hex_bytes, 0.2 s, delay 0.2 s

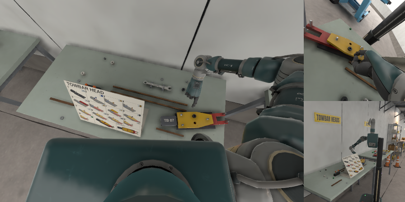R 250 638 274, 0 100 -1, -23 -1 -97, 0, tips 33 78 95, 29 109 121, 5 40 64, -10 38 59, -22 37 55. Base. Head 1 69. Camera 730, 0 93 36, 100 0 0

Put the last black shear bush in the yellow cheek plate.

800800800800800800DAB7A65BC9777D67CC81F800878A028017FF81B800800800800800800800800
